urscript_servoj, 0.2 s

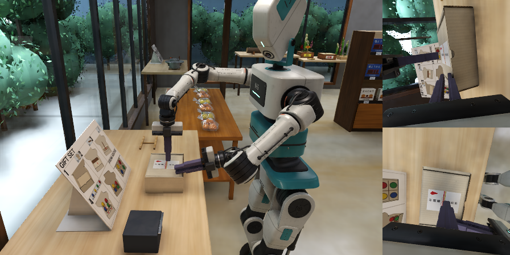R joints 95 5 -109 68 -78 75 -26, 518 -8 114, 0 0 -100, -100 7 0, 0. L joints 58 25 -116 116 -28 -96 21, 478 65 96, 97 -7 -25, -25 2 -97, 11. Torso joints 401. Base. Camera 509 1104 703, -8 -93 -37, -100 8 1
servoj([1.6620, 0.0946, -1.9054, 1.1925, -1.3546, 1.3061, -0.4463]) # right
rq_move(255) # right
servoj([1.0205, 0.4424, -2.0318, 2.0269, -0.4967, -1.6723, 0.3595]) # left
rq_move(233) # left
set_torso([0.401])
set_base([0.000, 0.000, 0.0000])

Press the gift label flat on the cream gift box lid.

servoj([1.6189, 0.0429, -1.8899, 0.9459, -1.3373, 1.3469, -0.6323]) # right
servoj([1.0197, 0.4408, -2.0297, 2.0201, -0.4853, -1.6639, 0.3597]) # left
rq_move(231) # left
